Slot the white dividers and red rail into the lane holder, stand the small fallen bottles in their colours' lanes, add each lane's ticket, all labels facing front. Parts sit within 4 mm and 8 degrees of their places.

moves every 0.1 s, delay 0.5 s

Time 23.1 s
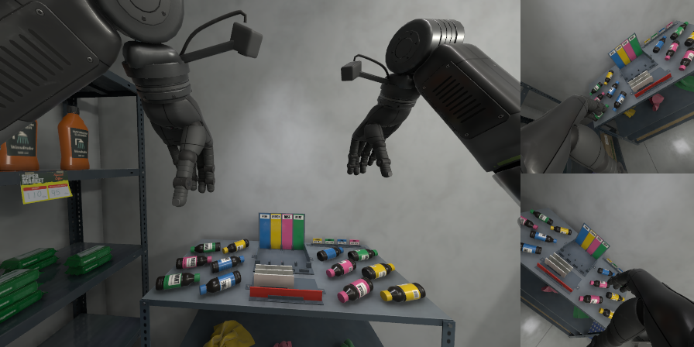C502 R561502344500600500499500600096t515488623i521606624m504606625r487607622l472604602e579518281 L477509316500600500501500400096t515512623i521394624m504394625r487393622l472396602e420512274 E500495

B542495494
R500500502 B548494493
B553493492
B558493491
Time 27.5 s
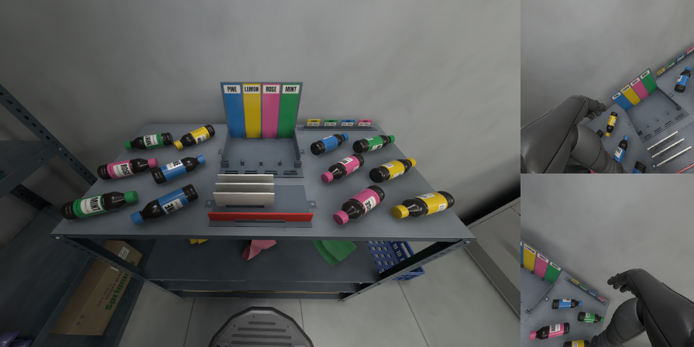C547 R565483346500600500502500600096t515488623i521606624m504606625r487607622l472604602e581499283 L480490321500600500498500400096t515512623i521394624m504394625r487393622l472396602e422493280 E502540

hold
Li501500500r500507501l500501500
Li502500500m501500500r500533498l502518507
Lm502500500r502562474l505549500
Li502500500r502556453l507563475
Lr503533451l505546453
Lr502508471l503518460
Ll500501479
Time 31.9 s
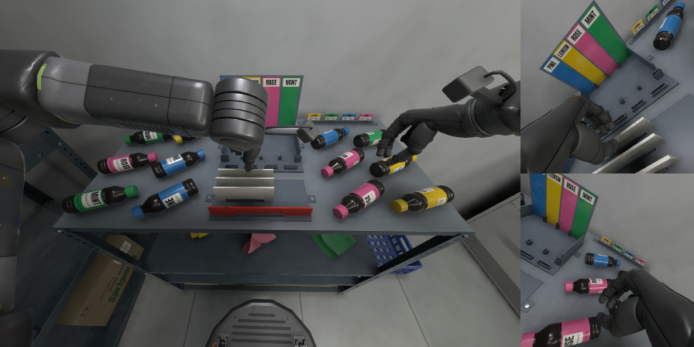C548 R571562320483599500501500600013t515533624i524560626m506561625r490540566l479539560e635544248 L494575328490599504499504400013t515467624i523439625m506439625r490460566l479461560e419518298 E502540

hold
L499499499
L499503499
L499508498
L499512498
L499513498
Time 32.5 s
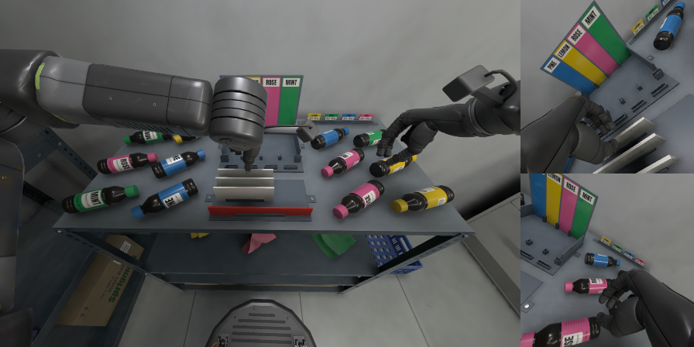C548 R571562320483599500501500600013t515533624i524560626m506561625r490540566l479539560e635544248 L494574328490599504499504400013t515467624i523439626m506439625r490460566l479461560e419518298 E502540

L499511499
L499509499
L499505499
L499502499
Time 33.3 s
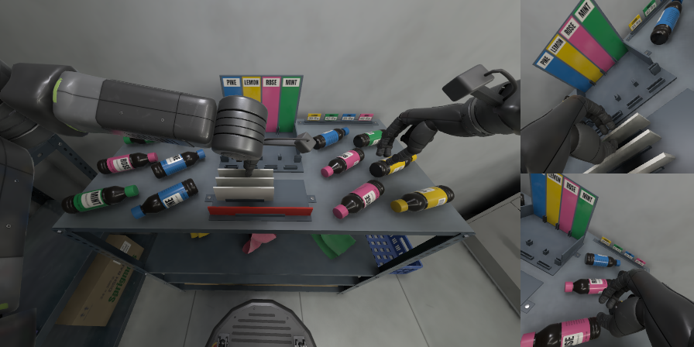C548 R571562320483599500501500600013t515533624i524560626m506561625r490540566l479539560e635544248 L494581327490599504499503400013t515467624i523439626m506439625r490460566l479461560e419522299 E502540

Lt500494500m500505500
Li500506500m500505500
Lt500495500i500506500m500505500
Lt500495500i500506500m500505500
Lt500500499i500502500m500505500
L499500499t501495498i499503499m500501499r500500499
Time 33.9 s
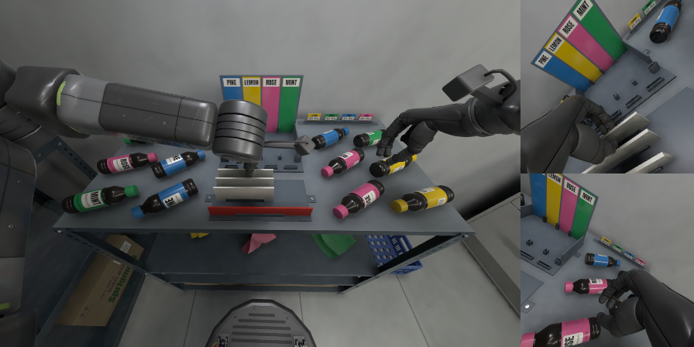C548 R571562320483599500501500600013t515533624i524560626m506561625r490540566l479539560e635544248 L494581328490599504499504400012t515467624i523440626m506440625r490460566l479461560e419522299 E502540

Lt501490496i499504497m500502497r500500497l500500498
Lt501487496i499504498l501500497
Li499505498m500504498r500500497
Lr500500497l501499497
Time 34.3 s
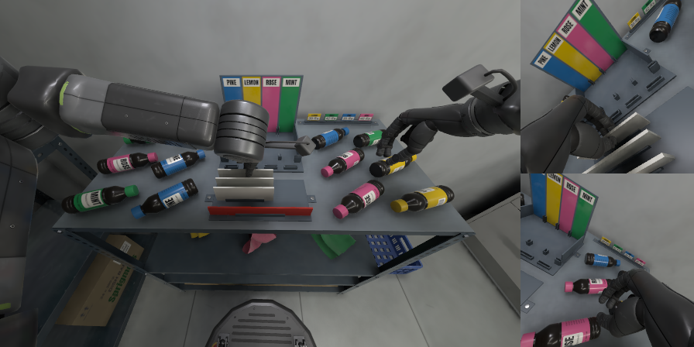C548 R571562320483599500501500600013t515533624i524560626m506561625r490540566l479539560e635544248 L494581328489599504499504400001t515462625i524446627m506446626r490460566l479461560e420522299 E502540

Li499507498r500500497
Lt501490497r500500497l500500498
L499496499r500500497l500500498
L499492499
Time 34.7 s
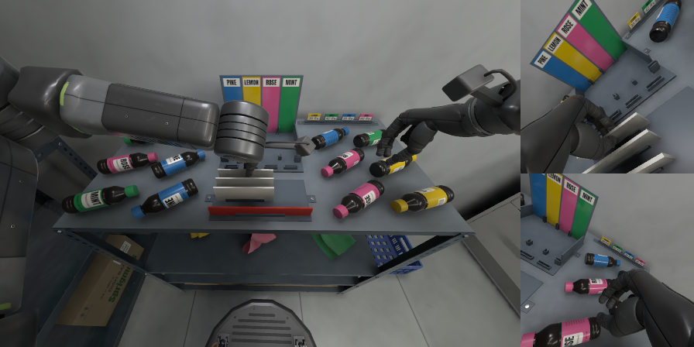C548 R571562320483599500501500600013t515533624i524560626m506561625r490540566l479539560e635544248 L494582328489599504499503400000t515461624i524446626m506445625r490460564l479461557e420522299 E502540

L499481499r500499497l500499498
L499468499
L498461503500505500500e491484490
L497463510500515500500r499499499l500499498e484488488
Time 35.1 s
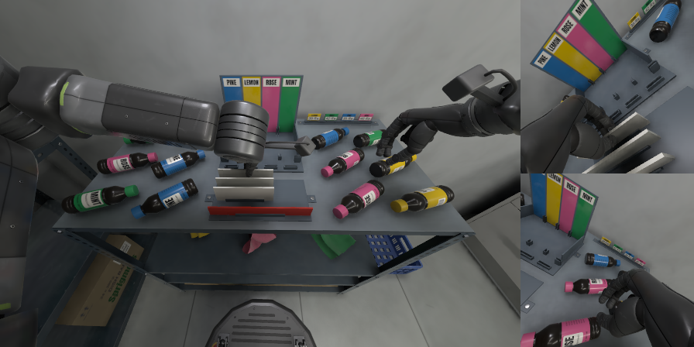C548 R571562320483599500501500600013t515533624i524560626m506561625r490540566l479539560e635544248 L494581328489599504499503400000t515461624i524446626m507446625r491460561l479460555e420522299 E502540

L495473518500524500500
L493484523500530499500
L492493524500532499500r500498499
L493497524500532499500
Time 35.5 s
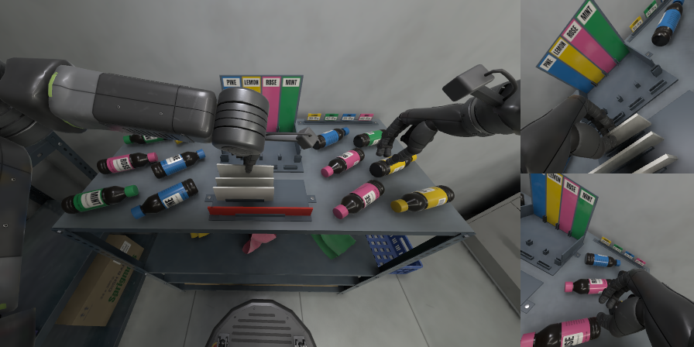C548 R571562320483599500501500600013t515533624i524560626m506561625r490540566l479539560e635544248 L494574328489599504498504400000t515461625i524447626m507446625r491459557l479459553e419518297 E502540

L493497524501533500500
L494498524501533500500
L493498524501533500500
L493498524500533499500e496517503
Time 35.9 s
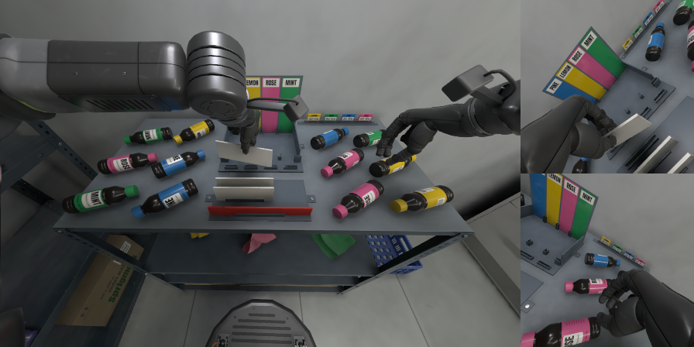C548 R571562320483599500501500600013t515533624i524560626m506561625r490540566l479539560e635544248 L492565335491599506468503405000t515461625i524447626m507446625r490459557l478459551e409520294 E502540

L492498524500533499500e502516506
L493497525501533499500e509517510
L493499525501533500500
L493499525501533500500
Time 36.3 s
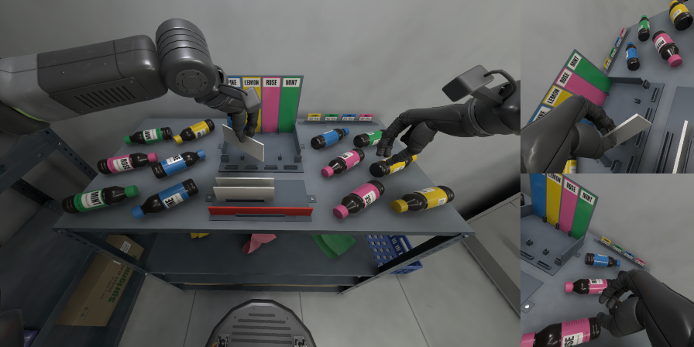C548 R571562320483599500501500600013t515533624i524560626m506561625r490540566l479539560e635544248 L491564344494599510432503426000t515461625i524447626m507446625r490457556l478459551e403529294 E502540

L494506524501529500500
L496515523501523500500t502489497
L497521519501515500500
L498520513500508500500
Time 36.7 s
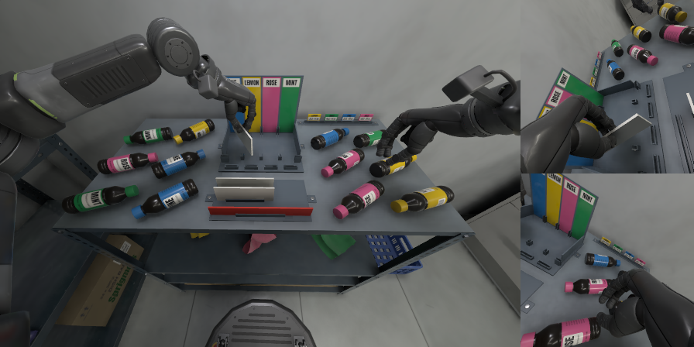C548 R571562320483599500501500600013t515533624i524560626m506561625r490540566l479539560e636544248 L489564352499599510410504456000t515461625i524447626m507446625r490457556l478459551e404533296 E502540

L498514507
L498507502
hold
hold
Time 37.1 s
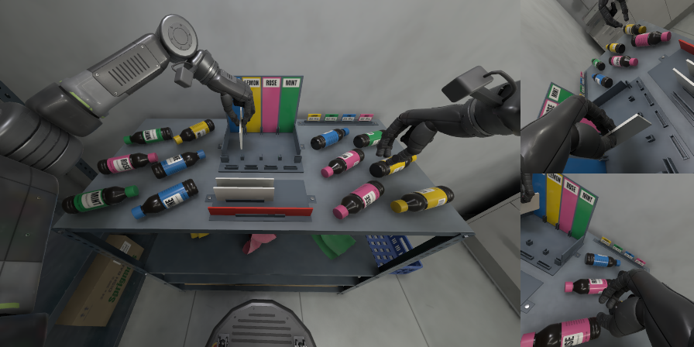C548 R571562320483599500501500600013t515533624i524560626m506561625r490540566l479539560e635544248 L487566362503599510400504491000t515461625i524447626m507446625r490457556l478459551e413540301 E502540

L500500499502498500500
L501500499503497500500
hold
L500499499502499500500
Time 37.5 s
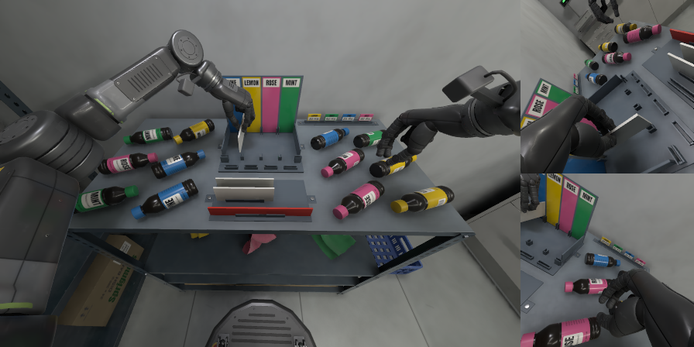C548 R571562320483599500501500600013t515533624i524560626m506561625r490540566l479539560e635544248 L487573366504599510400504498000t515461625i524447626m507445625r490457556l478459551e417543303 E502540

hold
L499499499
hold
L498499500
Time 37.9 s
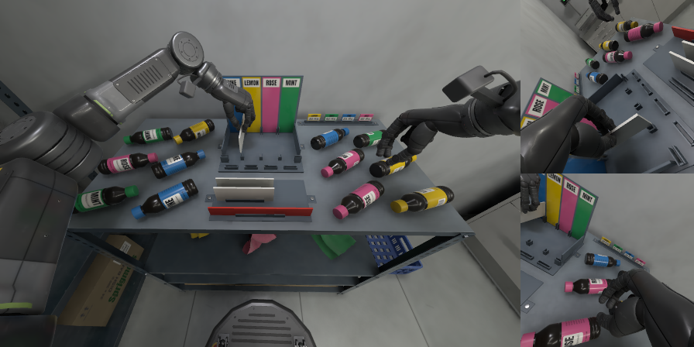C548 R571562320483599500501500600013t515533624i524560626m506561625r490540566l479539560e635544248 L487573366504599512400504496000t515461625i524447626m507445625r490457556l478459551e415544303 E502540

L498500501
L498502502
L499504502
L499507501
L499509501
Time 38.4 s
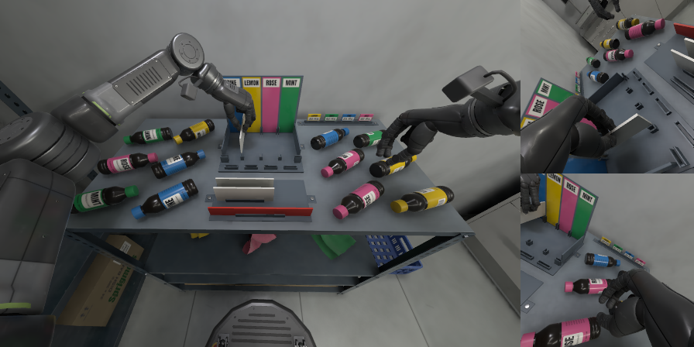C548 R571562320483599500501500600013t515533624i524560626m506561625r490540566l479539560e635544248 L487573366503599513400504496000t515461625i524447626m507445625r490457556l478459551e415544303 E502540

L499511500
L499512500
L499511499499499500500t503489496i498506497e499503500
L499509499
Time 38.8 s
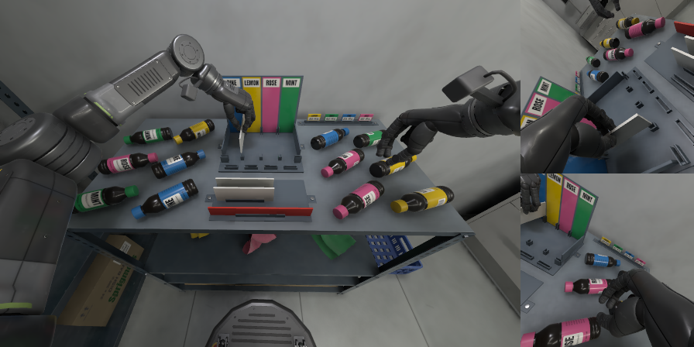C548 R571562320483599500501500600013t515533624i524560626m506561625r490540566l479539560e635544248 L487574367504599513400504496000t515461625i524447626m507445625r490457556l478459551e416545303 E502540

L499505499
hold
hold
hold
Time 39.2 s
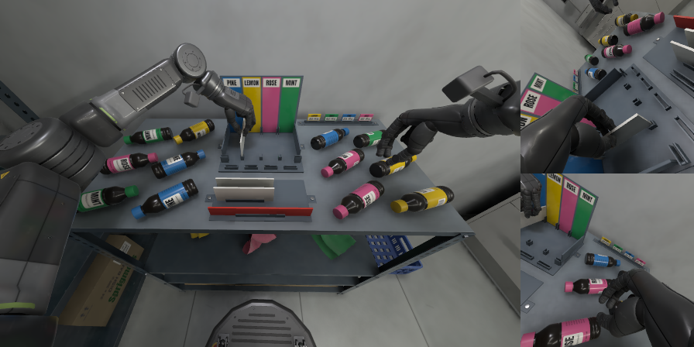C548 R571562320483599500501500600013t515533624i524560626m506561625r490540566l479539560e635544248 L487579367504599513400504496000t515461625i524447626m507445625r490457556l478459551e415547303 E502540

R484501499500500499500 Lt502492497i499505498m499504498
R466504499500500497500 Lt501497499i500502499m500501499
R444507499500500495500 Lt500501500i500499500m500499500
R433508500501500493500 L498500499t500501500i500498500m500498500
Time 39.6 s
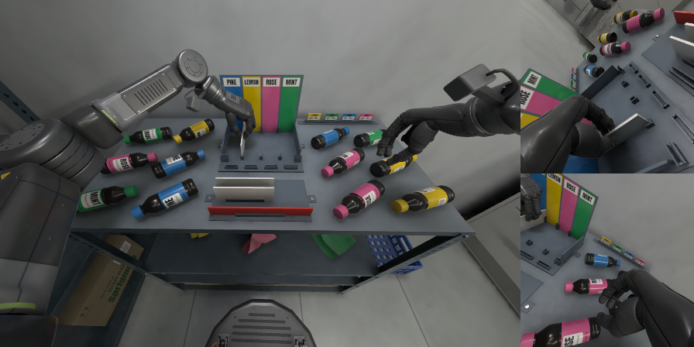C548 R571562320483599500501500600013t515533624i524560626m506561625r490540566l479539560e635544248 L487581367503599512400504495000t516461625i524447625m507445625r490457556l478459551e415547303 E502540

R426509499501500493500 Lt500502500i500498500m500498500
R425509499501500493500 L499497499t500502500i500497500m500498500
R426509498501500493500 L499487499t500505500i500494500m500495500r500501501l500501501
R426509499501500493500e431482558 L498477497500499500500i499495500r500501502l501503503
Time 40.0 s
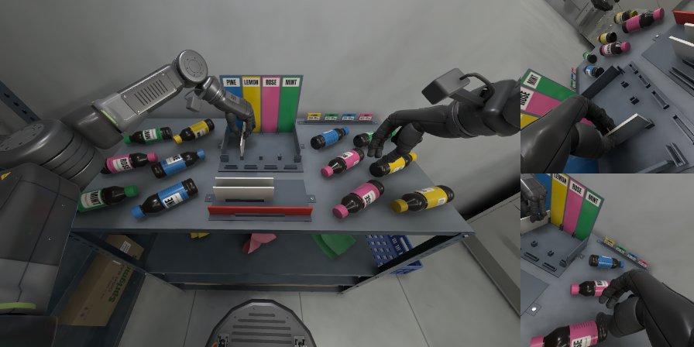C548 R561563320486599500501500600013t515533624i524560626m506561625r490540566l479539560e632542257 L487581367503599512400504495001t515462625i525446625m507445625r490457556l478459551e415547303 E502540

R426509498501500493500 L488471489498491500500r500502506l500502505
R426509498501500493500e422476539 L475472479496481500500r500501504
R425510498501500493500e419476530 L464478471495473499500l500500503
R428509498501500494500e421473519 L460485467495470499500r500502503l500499503e449486467
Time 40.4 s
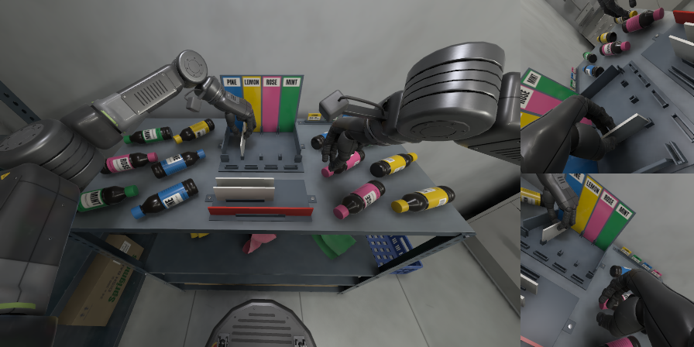C548 R535567320495600501501499600013t515533624i524560626m506561625r490540566l479539560e613537282 L487580367503599512400504495007t515464625i524442625m507442625r490457556l478459551e415546303 E502540

R438508498501500495500 L460490466494469498500r500502503
R453505499501500496500 L460491466493469498500r500501503l500500503
R474505499e468491501 L461493466493468497500r500500502e474497477
L462492467494468497500l501500501e463495460
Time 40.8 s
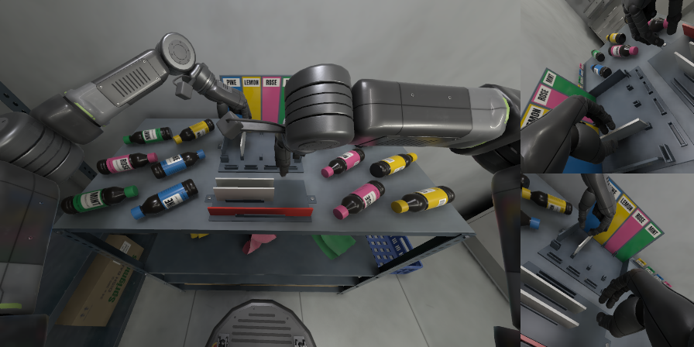C548 R508571320505600502502498600013t515533624i524560626m506561625r490540566l479539560e584528298 L479570361501600509403504475013t515467625i524439625m507438625r490459561l478461556e405541297 E502540

L461491467495468496500r500499501l501500501
L460491466496468496500r500499501
L460491466496469495500
L460492467496469495500
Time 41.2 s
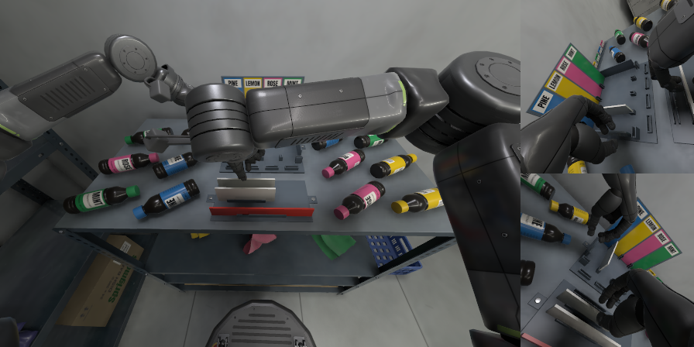C548 R489574320511599503502497600013t515533624i524560626m506561625r490540566l479539560e563524302 L465568349502600502421503439013t515467625i524439625m507438625r490461564l478461559e389539284 E502540

L459492466496469494500
L461491467496470495500
L467492471498474496500
L475493478499480497500
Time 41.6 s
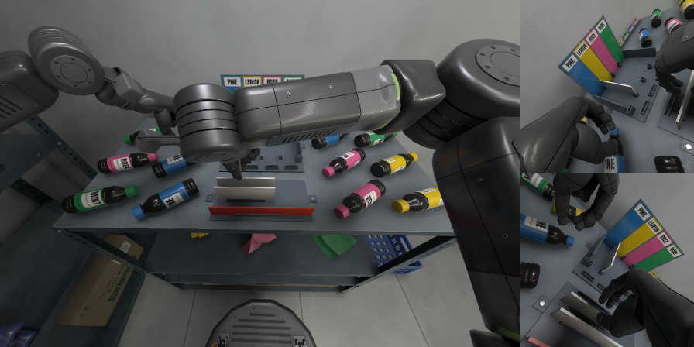C548 R489574320510599503502497600013t515533624i524560626m506561625r490540566l479539560e563522301 L450564336507600498452502412013t515467625i524439625m507438625r490460566l479461560e376537267 E502540

L486497487499488498500
L495498494
hold
hold
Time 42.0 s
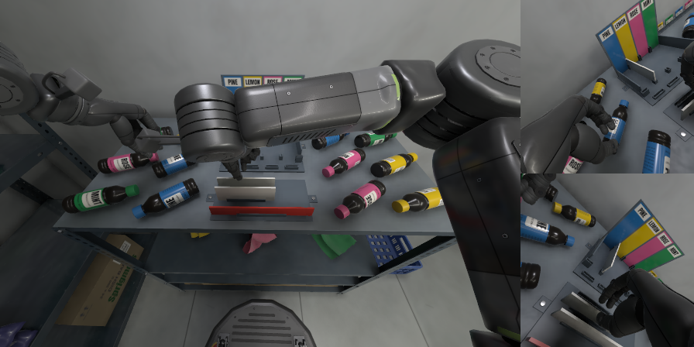C548 R489574320510599503502497600013t515533624i524560626m506561625r490540566l479539560e563522301 L437562326515599499484501401013t515467625i524439625m507438625r490460566l479461560e370540255 E502540

hold
hold
hold
R502498498 L502498499
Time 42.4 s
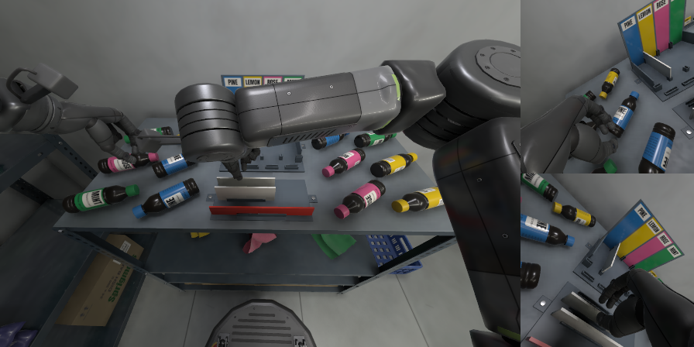C548 R489574320510599503501497600013t515533624i524560626m506561625r490540566l479539560e563522301 L431561322518598500499500400013t515467625i524439625m507438625r490460566l479461560e368542248 E502540

L503498499
hold
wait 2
R501504499
R501510499
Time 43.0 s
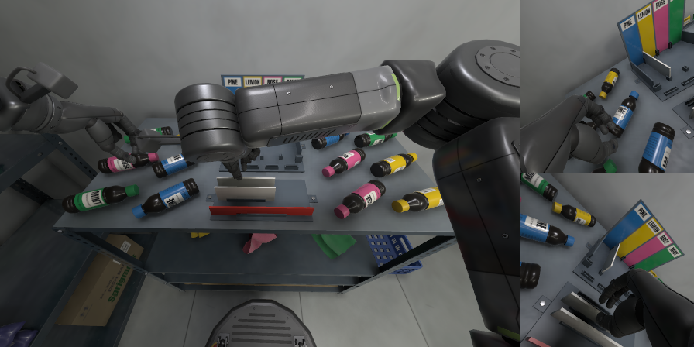C548 R489574320510599503501497600013t515533624i524560626m506561625r490540566l479539560e563522301 L432561322517598500499500400013t515467625i524439625m507438625r490460566l479461560e368542248 E502540

R502515499
R502515499
R501512500
R501509499
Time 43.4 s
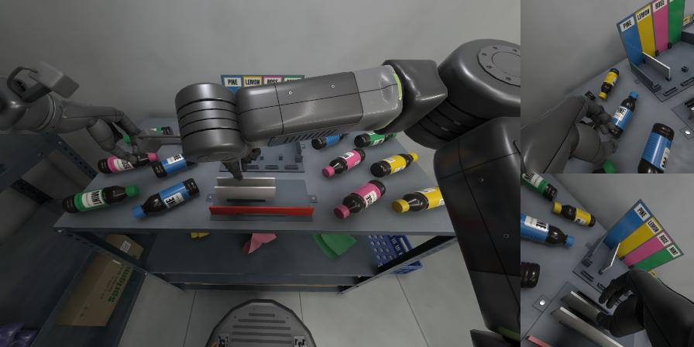C548 R489574320510599503502497600013t515533624i524560626m506561625r490540566l479539560e563522301 L432561322517598500499500400013t515467625i524439625m507438625r490460566l479461560e368542248 E502540

hold
R501501499
hold
hold
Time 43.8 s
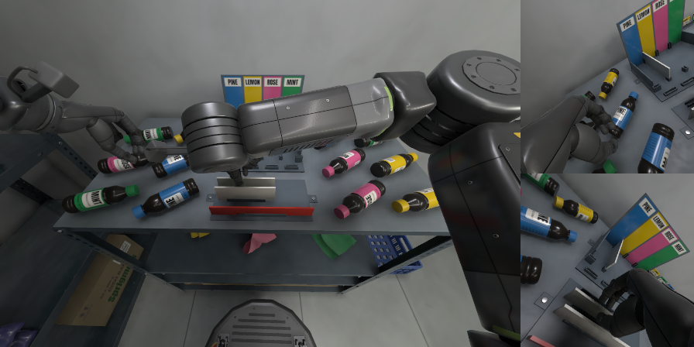C548 R490579320510599503502497600013t515533624i524560626m506561625r490540566l479539560e563525302 L432561322517598500499500400013t515467625i524439625m507438625r490460566l479461560e368542248 E502540

hold
R501500499t500503500i500496500m500497500
Rt500505500i500494500m500495500
Rt500505500i500493500m500495500
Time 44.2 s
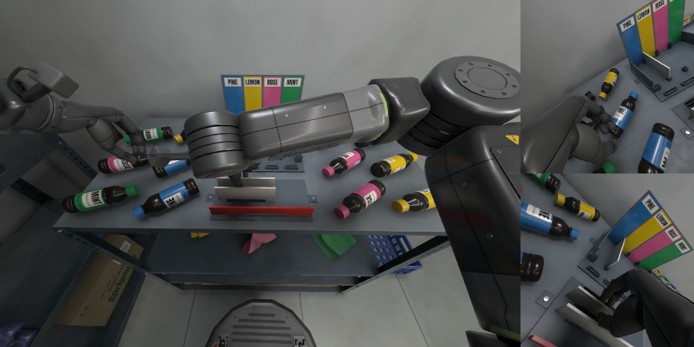C548 R490581320510599503502497600013t515533624i524560626m506561625r490540566l479539560e563526302 L432561322517598500499500400013t515467625i524439625m507438625r490460566l479461560e368542248 E502540

R501500499t500505500i500493500m500494500
Rt500505500m500495500
Rt500502499i499497498m500499499
Rt500507497i498496498m500499498r500500499l500500498
Rt501511495i498494497m500497497r500500497l501500497
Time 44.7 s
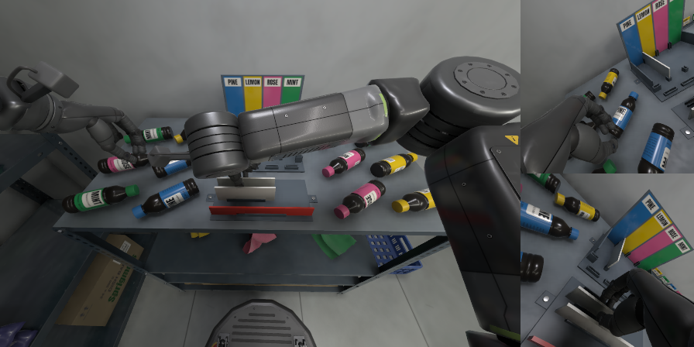C548 R490581320510599503502497600006t515536625i524556626m506557626r490540566l479539560e563526302 L432561322517598500499500400013t515467625i524439625m507438625r490460566l479461560e368542248 E502540

Rt501511496i499494498
R501498499501499500500r500500497l501501497
Rr500500497
Rl500500498
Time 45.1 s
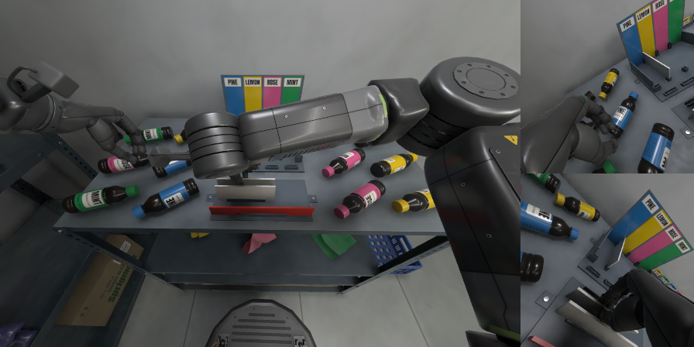C548 R490581320510599503502497600001t515537625i524553627m506554626r490540566l479539560e563526302 L432561322517598500499500400013t515467625i524439625m507438625r490460566l479461560e368542248 E502540

Ri498493497r500500497l500500498
R501496499
R501492499r500500497l500501498
R501481499
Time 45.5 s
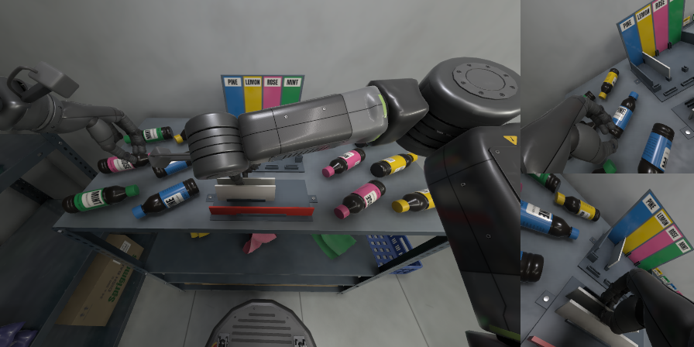C548 R490582320510599503501497600000t515539624i524553626m506554625r490540563l479539557e563526302 L432561322517598500499500400013t515467625i524439625m507438625r490460566l479461560e368542248 E502540

R501468499r500501498l500501498
R504461504500495500500e508480492
R510462512500486500500
R517472521500476500500t502509497i498494498r499501499l500501499
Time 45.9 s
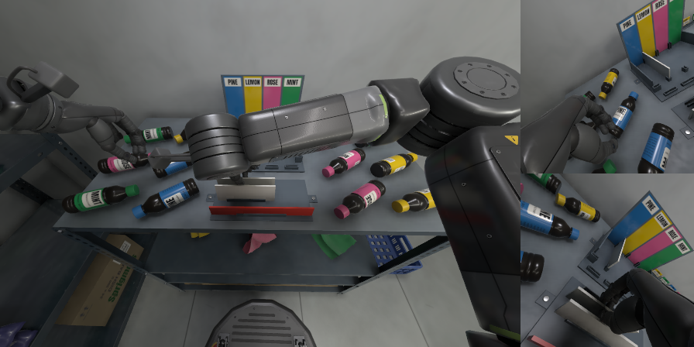C548 R490581320510599504501496600000t515539624i524553626m506554625r490540559l479540554e563526302 L432561321517598500499500400013t515467625i524439625m507438625r490460566l479461560e368542248 E502540

R521484527500470500500
R523494530500468500500
R522497530500467500500r500501499
R522498530500467500500
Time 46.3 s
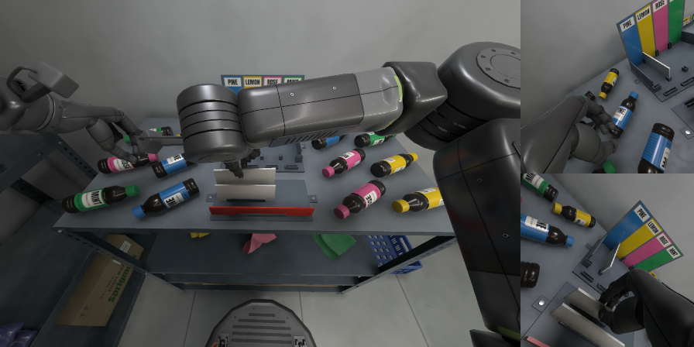C548 R490572320510599504499496600000t515539624i524553625m506554625r491541557l479541552e564522301 L432561321517598500499500400013t515467625i524439625m507438625r490460566l479461560e368542248 E502540

R522498529501467500500
R522498529501467501500
R522497530501467501500
R522497531500467500500
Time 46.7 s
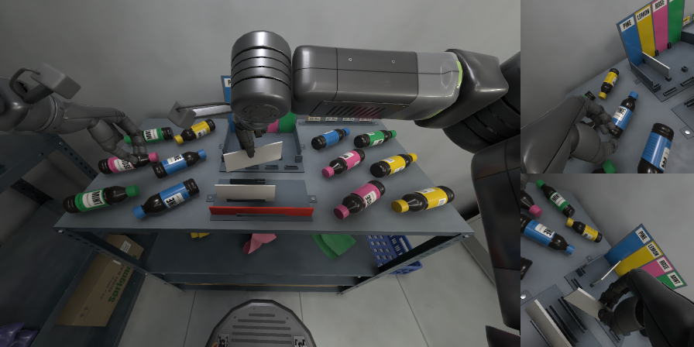C548 R497565331508599507461497592000t515539624i524553626m506554625r490542556l478542551e584526298 L432561322517598500499500400013t515467625i524439625m507438625r490460566l479461560e368542248 E502540

R522497530501467500500e502517502
R522498530501466500500e494514505
R523499530501466500500
R520505529501470500500
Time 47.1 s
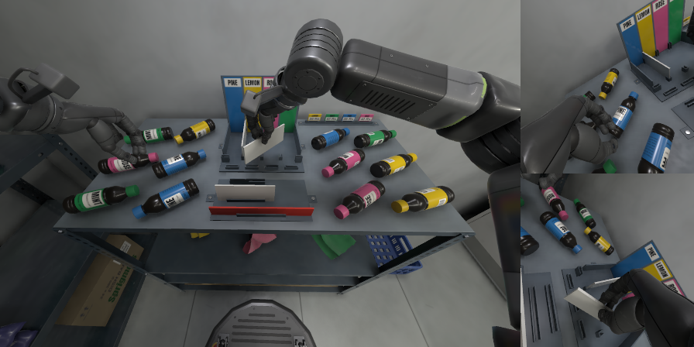C548 R505564343504599510426496568000t515539624i524553626m506554625r490542556l478542551e594535296 L432561322517598500499500400013t515467625i524439625m507438625r490460566l479461560e368542248 E502540

R515515526501477500500
R510521521501486500500
R506521514
R503514507
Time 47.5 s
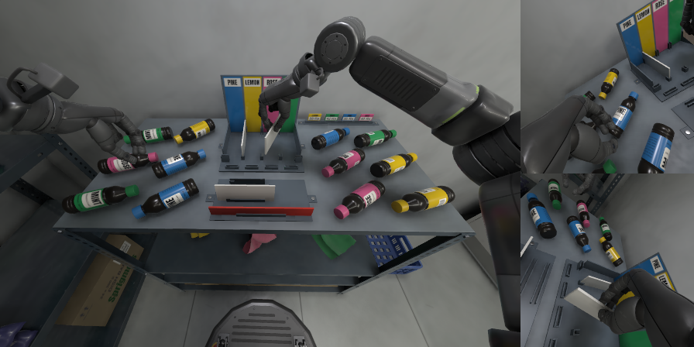C548 R512563355499599511405496531000t515539624i524553626m506554625r490542556l478542551e592541298 L432561321517598500499500400013t515467625i524439625m507438625r490460566l479461560e367542248 E502540

R501507502
hold
hold
hold
